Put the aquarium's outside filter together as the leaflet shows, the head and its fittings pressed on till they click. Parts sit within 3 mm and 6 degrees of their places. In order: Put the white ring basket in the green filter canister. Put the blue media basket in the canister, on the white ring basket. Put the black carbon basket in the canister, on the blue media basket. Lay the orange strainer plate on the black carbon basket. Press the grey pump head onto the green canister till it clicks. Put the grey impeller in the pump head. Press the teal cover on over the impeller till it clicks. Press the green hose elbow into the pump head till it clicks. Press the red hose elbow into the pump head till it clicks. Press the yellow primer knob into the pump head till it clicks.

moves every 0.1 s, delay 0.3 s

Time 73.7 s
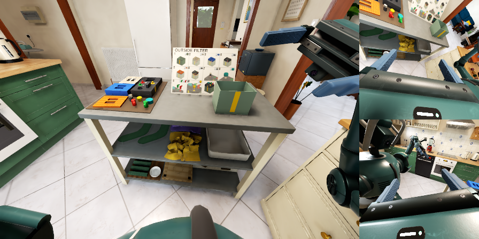C537 R539509297403508478477464590110e602573279 L426522289552549570585463463110e372554214 E508537

hold
R500498500 L500498500
R500491500e500492500 L500492500e500492500
R500483500e500483500 L500483500e500483500
R500477499e500477501 L500476500e499477501
R500476500e500477502 L500476500e498476503
R500478500e500478501 L500478500e499479502
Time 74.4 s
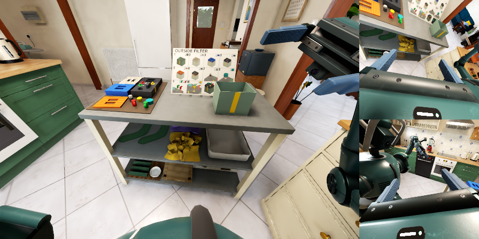C537 R539509297403507478477464590110e602573280 L426521289552549570585463463110e372554214 E508537

R500479500e500479500 L500479500e500480500
R500480500e500480499 L500480500e500480499
R500480500e500480500 L500480500e500480500
R500481500e500481500 L500480500e500480500
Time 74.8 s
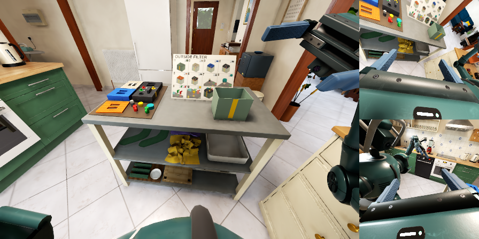C537 R539508297403508478477464590110e602573280 L426520289552549570585463463110e371554215 E508537

R500482500e500482499 L500482500e501482498
R500488500e500486497 L500488500e503486495
hold
hold
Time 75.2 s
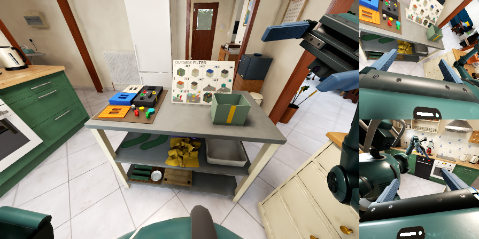C537 R539508297403508478477464590110e602572280 L426520289552549570585463463110e371553215 E508537

hold
hold
R500499500
B501501499
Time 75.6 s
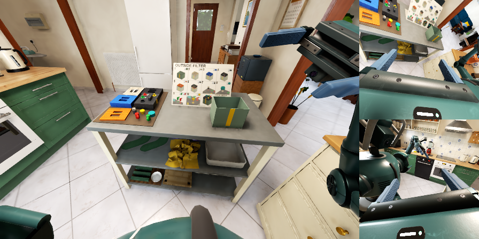C537 R539510297403508478477464590110e602573279 L426522289552549570585463463110e372554213 E508537

B503503494
B508508486
B514513477
B519518468
B524522461
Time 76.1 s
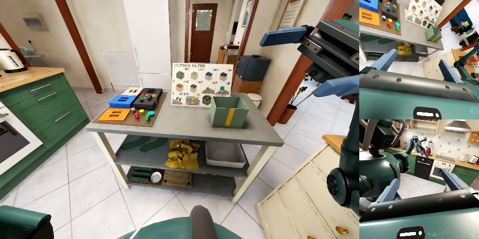C537 R539509297403507478477464590110e602573280 L426522289552549570585464463110e371554214 E508537

B528526454
B531529448
B534532443
B537534439
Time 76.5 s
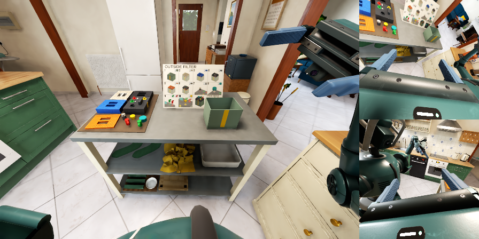C537 R539509297403508478477464590110e602573280 L426522289552549570585463463110e372554214 E508537

B539535437
B539535436
B539534436
B538533438
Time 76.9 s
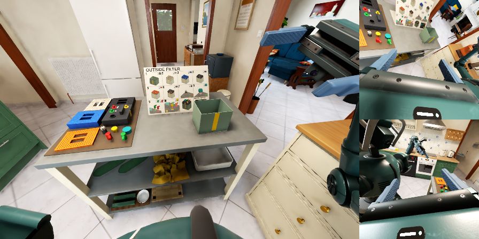C537 R539509297403508478477464590110e602573280 L426522289552549570585463463110e374554208 E508537

B536532441
B533531445
B530528450
B526524456
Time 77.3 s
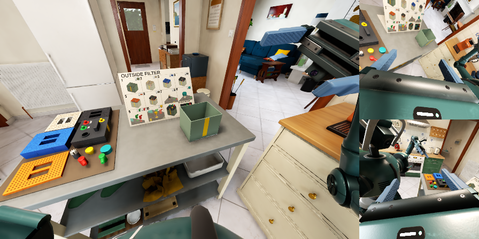C537 R539509297403508478477464590110e602573279 L426522289552550570585463463110e372554213 E508537

B521520463
B516516471
B512511480
B507506489
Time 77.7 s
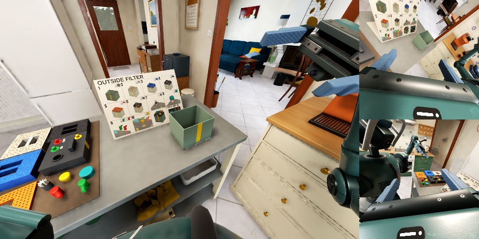C537 R539509297403508478477464590110e602573279 L426522289552550570585463463110e372554213 E508537

hold
hold
hold
hold
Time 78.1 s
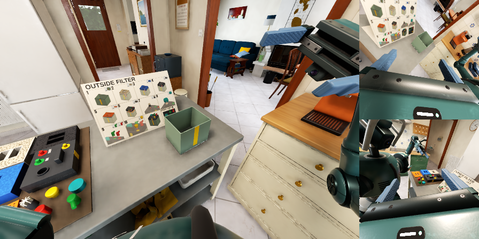C537 R539509297403508478477464590110e602573279 L426522289552550570585463463110e372554213 E508537

hold
hold
E501500
E516501
E545502
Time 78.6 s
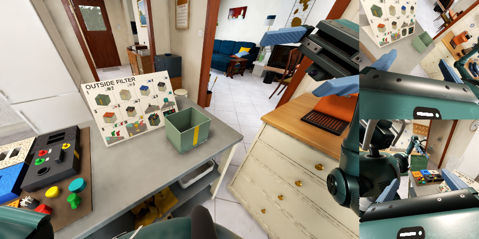C537 R539509297403508478477464590110e602573279 L426522289552549570585463463110e372554214 E508537

E579504
E606505
E617505
E609505
E583504
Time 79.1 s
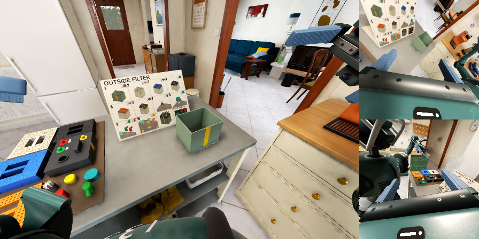C538 R553509288400508498496464593110e610573257 L440521303565549558576463446110e371554240 E520538

hold
hold
hold
hold
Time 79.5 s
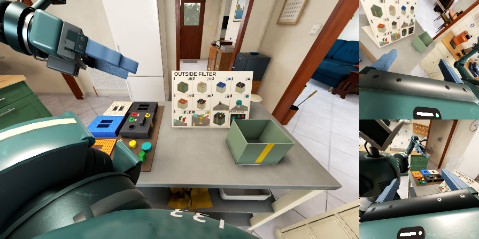C539 R573509260409508541536464586110e612572208 L478521321583549525546463419110e389553293 E545539

hold
hold
hold
L502501511500500500460
L504503524500500500460
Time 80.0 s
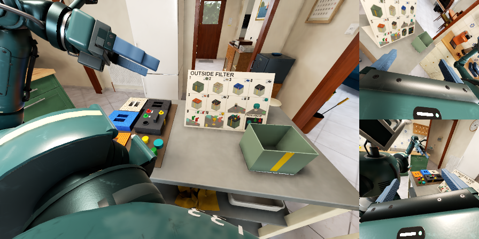C539 R574509256411508545539464585110e611572203 L482521322584549521542463417110e392553298 E548539

L508509537499499500460
L511514546499497500460
L511518550498495501460
L509521551497493502460e504491513
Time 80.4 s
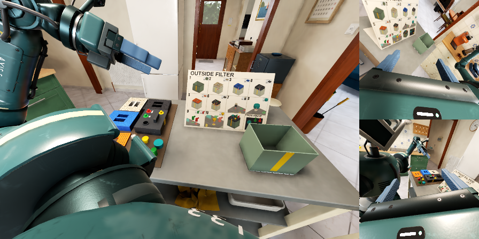C539 R574509256411508545539464585110e611572203 L484523331584550521542463417086e392552300 E548539

L506523552495492503460
L503525551494491504468
L498527550494490505500
L494529549494489506500
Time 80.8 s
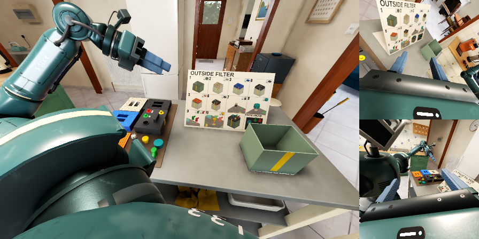C539 R574508256411508545540464585110e611572203 L487531353581553525550460423050e394547305 E548539

L490531548493489507500
L487532547492489509500
L482533545491489510500
L477533542490489511500e511496519
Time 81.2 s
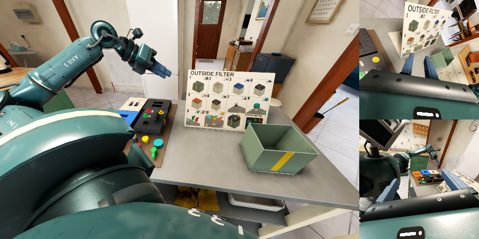C539 R574508256411508545540464585110e611572203 L485544374572563530564458436027e396542311 E548539

L473532537490489512500e513498519
L471531534490490513500
L469531530490491514500
L468529526490491514500
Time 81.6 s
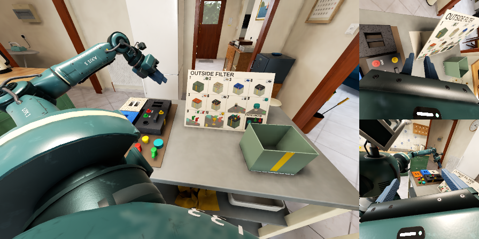C539 R574509256411508545539464585110e611572203 L476558391556577530579461453027e401540319 E548539

L467527522490491514500
L466526519490492514500
L465525517490493514500
L464525515490493514500
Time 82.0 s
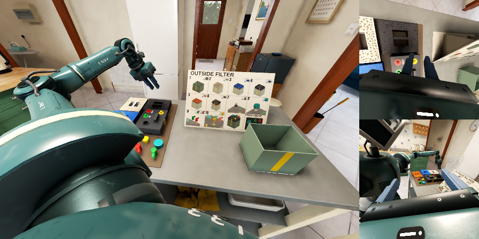C539 R574509256411508545540464585110e611572203 L462571403535591523591472469027e407539327 E548539

L462526513490494514500
L459527512490494514500
L456529511492495512500
L457530509494496509500
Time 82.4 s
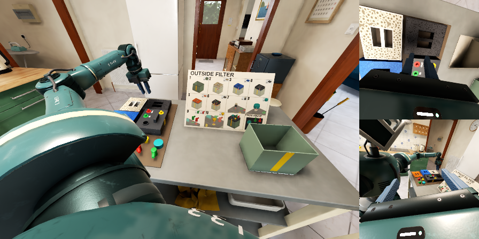C539 R574509256411508545540464585110e611572203 L448580408517598512597486481027e413539332 E548539

L467526506496498505500
L480520503
L491511501500500501500
hold
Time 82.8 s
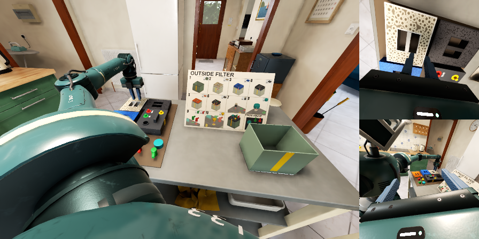C539 R574509256411508545540464585110e611572203 L429594412501600500599499488027e420542338 E548539

hold
hold
L497503505
L494506510
L493507513500501500500
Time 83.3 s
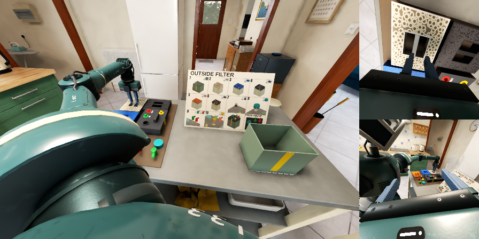C539 R574509256411508545539464585110e611572203 L427597412500600500599500488027e420542338 E548539

L494505511
L496503506
hold
L500500501
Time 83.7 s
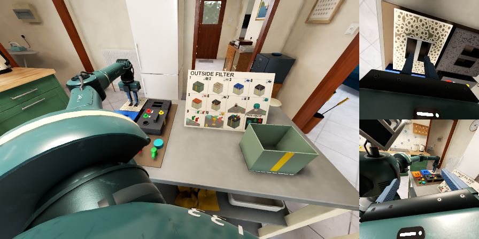C539 R574509256411508545539464585110e611572203 L425599416500600500599500488027e425543341 E548539

hold
hold
hold
L500502500
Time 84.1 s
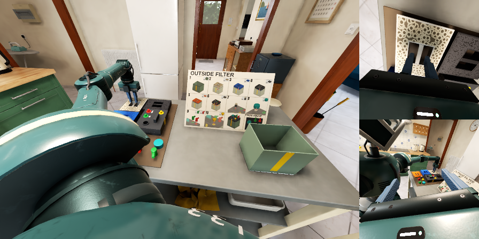C539 R574509256411508545539464585110e611572203 L424599417500600500599500488027e428544343 E548539

L500505499
L500507499
L500506500
L500506500
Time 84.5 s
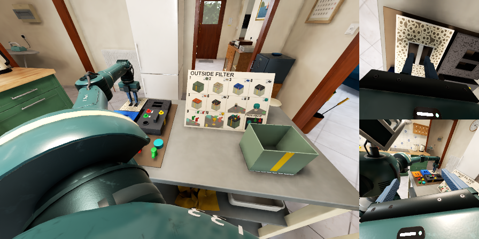C539 R574509256411508545539464585110e611572203 L424600417500600500599500488027e428544343 E548539

L500506500
L500506500
L500506500
L500506500
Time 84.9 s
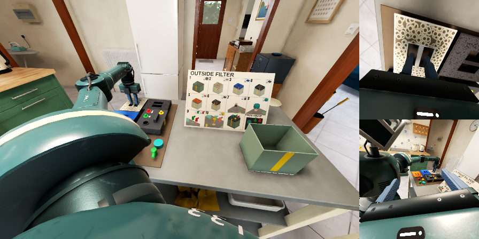C539 R574509256411508545539464585110e611572203 L424603417500600500599500488027e428545342 E548539

L500505500
L500505500
L500506500
L500506500
